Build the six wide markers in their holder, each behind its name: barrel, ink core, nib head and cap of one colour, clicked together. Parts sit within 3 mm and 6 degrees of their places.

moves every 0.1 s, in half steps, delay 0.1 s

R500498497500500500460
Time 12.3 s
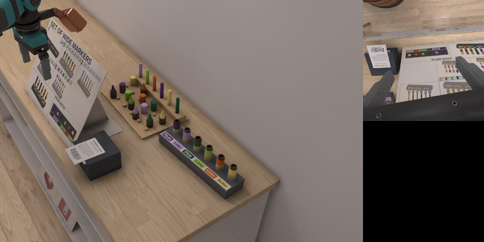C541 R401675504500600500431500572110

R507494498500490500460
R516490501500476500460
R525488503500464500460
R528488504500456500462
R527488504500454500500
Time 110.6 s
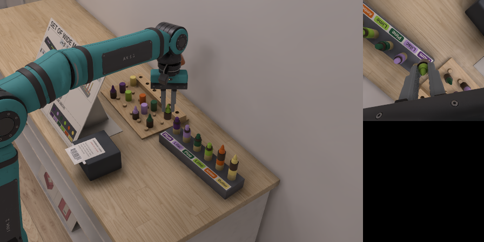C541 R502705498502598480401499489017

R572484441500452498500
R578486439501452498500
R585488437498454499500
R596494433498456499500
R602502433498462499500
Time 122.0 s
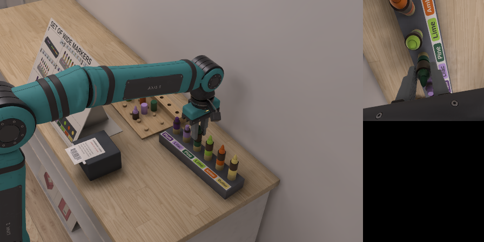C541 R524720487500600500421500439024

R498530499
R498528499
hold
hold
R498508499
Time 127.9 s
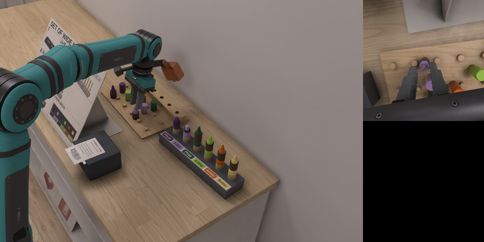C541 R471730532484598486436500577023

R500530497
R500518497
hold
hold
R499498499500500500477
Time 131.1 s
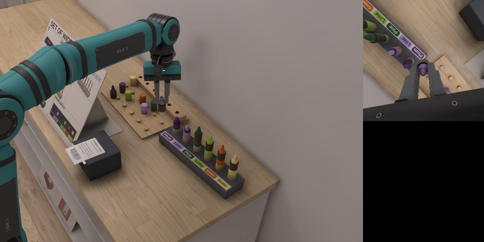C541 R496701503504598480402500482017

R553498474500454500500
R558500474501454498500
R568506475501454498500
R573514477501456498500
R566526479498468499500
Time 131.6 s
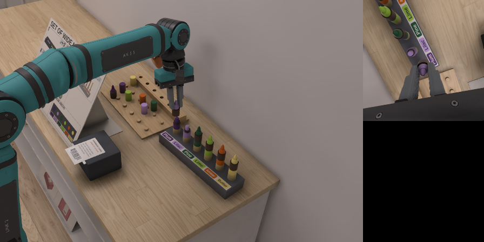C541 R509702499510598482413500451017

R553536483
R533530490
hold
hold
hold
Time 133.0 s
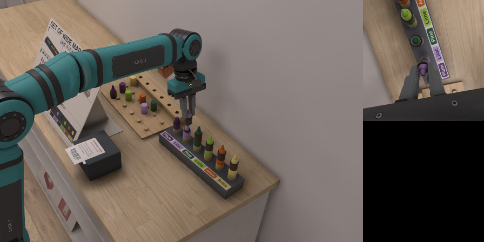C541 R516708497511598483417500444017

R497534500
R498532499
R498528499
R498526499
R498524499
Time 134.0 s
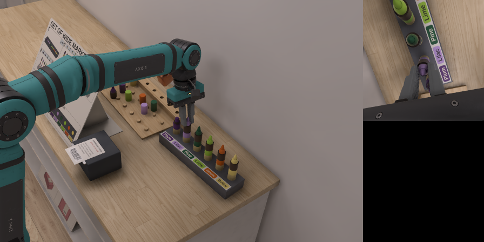C541 R516717497511598483417500444017

hold
hold
R500508497
R500498497500500503521
R498496496
R498496496
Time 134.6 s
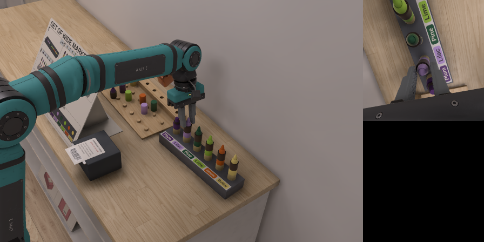C541 R516717497510598483417499444038

R497492497500500500500
hold
R498496499
hold
hold
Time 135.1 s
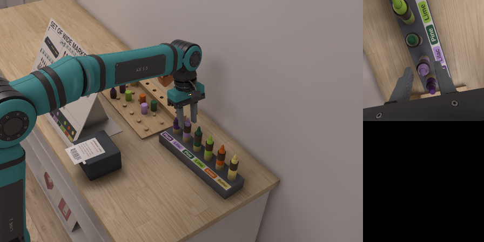C541 R516716497510598483417499444038

R498468499
R496436502501500498500
R478408511501502498500
R455400520501508498500
R427418536500520497500
R408440549498534499500
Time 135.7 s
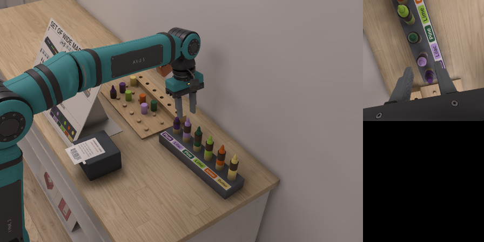C541 R512703499510598484416500446038

R402468554498542499500
R407486555500548500495
R414496551500548500500
R421500550500550500500
R427502550497548501500
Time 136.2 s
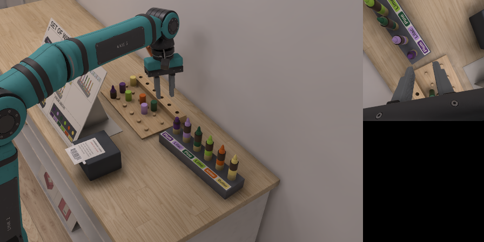C541 R494698510506598480404501474033

R431502548497550501500
R435502549498548501500
R438502547500550500500
R439502549500548500500
R441502551500548500500
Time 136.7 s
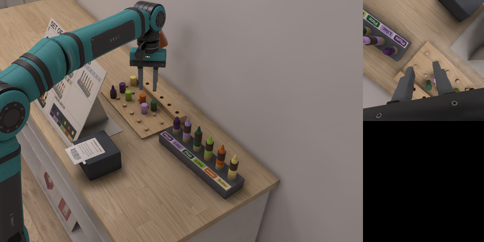C541 R480699520499598478400500508033

R441502553500548500500
R442502555500550500500
R441500555498550502500
R443502557498550502500
R443502561499548502500
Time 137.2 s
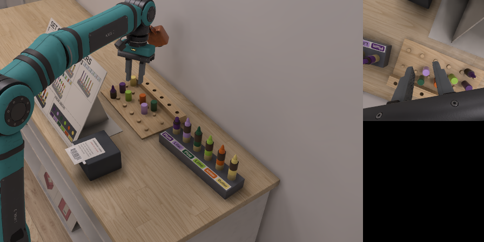C541 R468700531491597479409501541033

R443504566500548500500
R442508570500548500500
R440516579501548502500
R436532587499546503500
R436550593500542503500
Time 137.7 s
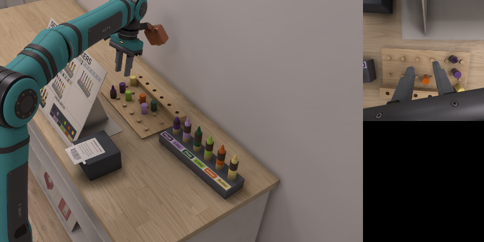C541 R457702546484597483428501569033

R443578585498532501500
R455598572
R471600547
R482586525
R493554507
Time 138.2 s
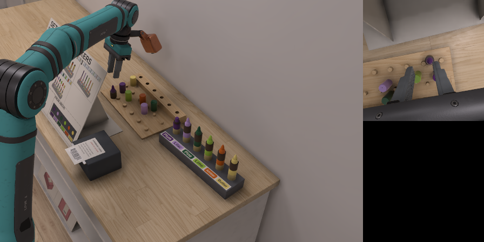C541 R447719561481597485441501581033

R497526500
hold
hold
hold
hold
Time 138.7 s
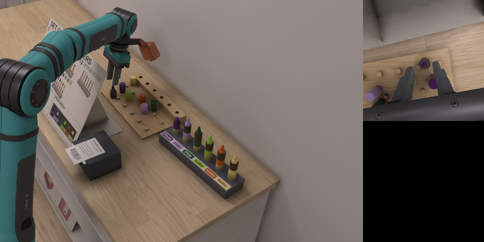C541 R447724562481597485441501581033

R501514499
R503532497501502501490
R503546497
R500546497
R500538497501500499500
R500530497
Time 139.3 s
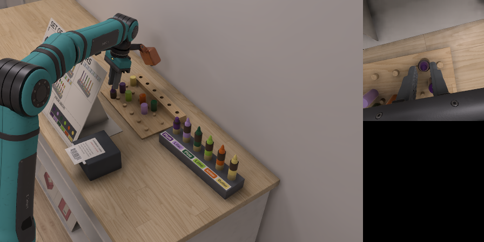C541 R447731562480597486442500581023

R500518497
hold
hold
R500498497500500500477
hold
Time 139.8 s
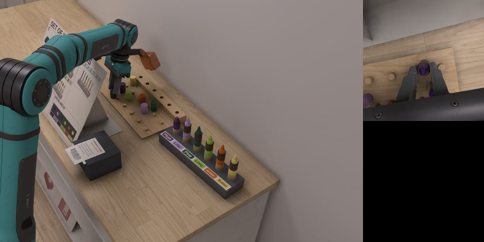C541 R447735562481597486441500581023

hold
hold
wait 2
R500470497
R501438496
R504398490
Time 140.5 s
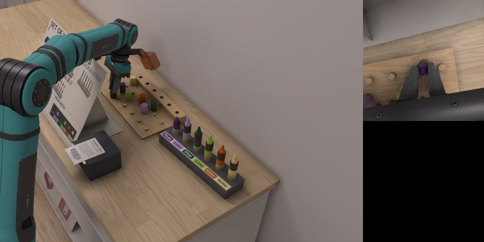C541 R447733562480597486442500581017

R508376480500498500500
R517368464500492500500
R526372448500484500500
R537394431500472500500
R546420422500462500500
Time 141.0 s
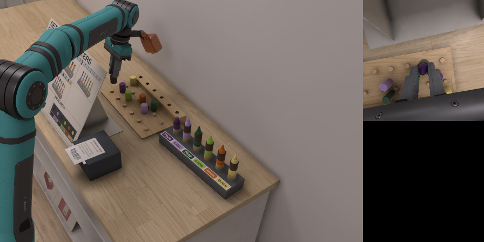C541 R450710556481597485437500578017

R549448421500456500500
R549470424500454500500
R547484430500452500500
R547492436500452500500
R547498441500452500500
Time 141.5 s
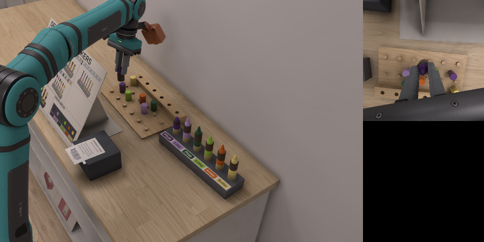C541 R460701542486597480417500555017

R545500446499452498500
R548500447499452498500
R547500450499452498500
R548500449500454500500
R549500451502454500500
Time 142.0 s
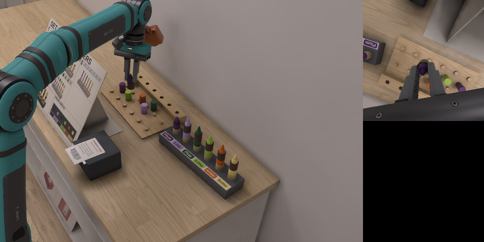C541 R469702531494597477403500524017

R549500453502454500500
R550502456502452500500
R553500457500452500500
R554500457500452500500
R558500457500454500500
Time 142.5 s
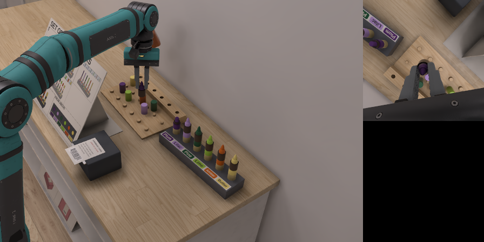C541 R479702523502597477400500491017

R560500454500454498500
R566502455501454498500
R572504454501452498500
R583508452500454500500
R590512451500456500500
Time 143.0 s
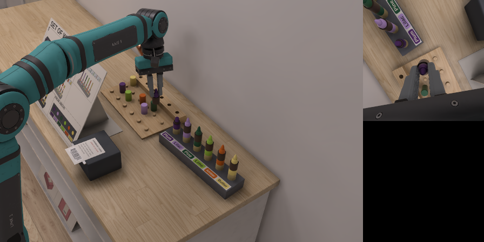C541 R492703514509597479409500459017

R584518456500468500500
R569522465
R543518478
hold
hold
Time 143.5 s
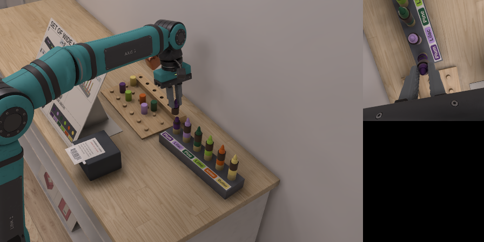C541 R507707507512597481417500444017

hold
hold
R500512497
R500524497502500501500
R500534497
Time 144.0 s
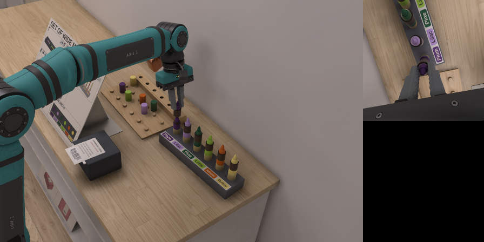C541 R507709507513597481417500444017

R500534500
R500528500
R498526499
R500524497
R500524497
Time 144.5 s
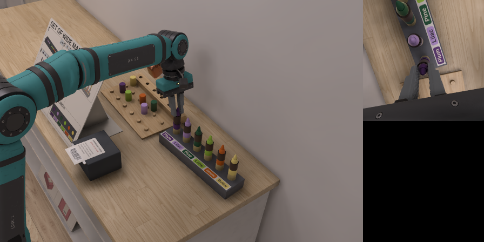C541 R507715507512597481417500444017

R500524497
R500528497
R500524497
hold
hold
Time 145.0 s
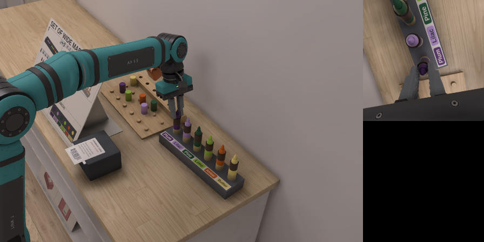C541 R507717507513597482417501444017

R500508497
R500498497500500500521
R500496497
R500496497500500500500
R498490496
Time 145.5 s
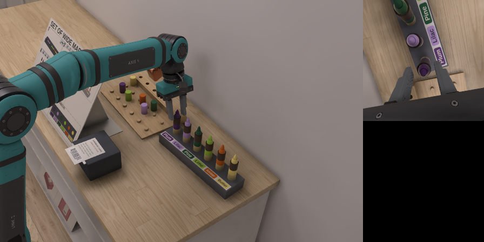C541 R507717507513597481417500444038

hold
hold
hold
hold
R498476499
R497456503
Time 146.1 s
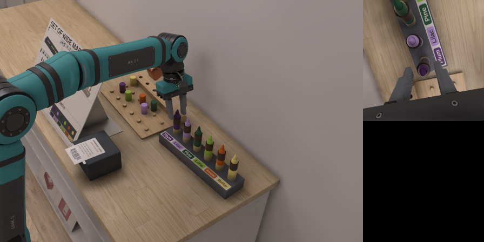C541 R507716507513597481417500444038

R487452518
R475464539502500501500
R458486572503500503500
R445500597506498502497
R434510614509498505497
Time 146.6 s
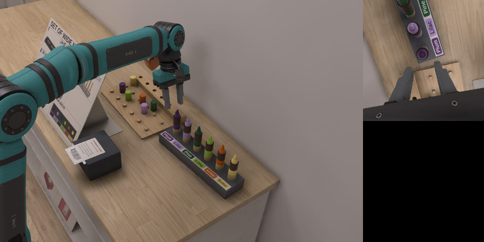C541 R502710516512598483417500444037

R430514619511498506500
R428518622511498509500
R428518622512498507500
R426520623512498507500
R428520622512498507500
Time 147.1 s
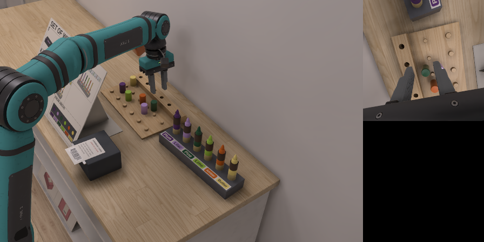C541 R488714541508599489418500443035

R427522621513498510500
R430522623513498510500
R429524622511498509500
R430524622511498506500
R431534618508500506500
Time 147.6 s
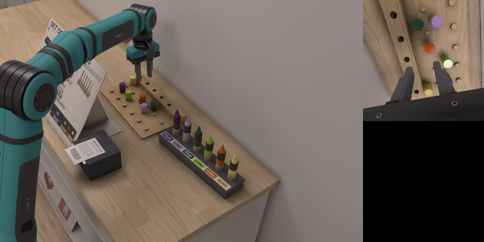C541 R474719566502600497419500442035

R434542608508500506500
R450548585
R466550557
R481534530
hold
